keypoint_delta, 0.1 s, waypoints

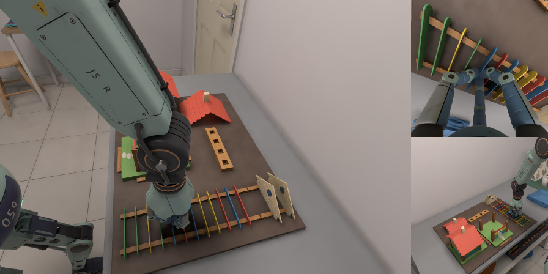R -40 479 215, 0 100 -1, 96 0 27, 0, tips 0 -8 146, 5 4 145, -5 4 145. Base. Camera 1320, 6 70 71, 100 -8 0

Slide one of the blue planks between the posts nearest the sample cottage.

R499419507472501493524501507t500524485i474484476m527483475 B500500500
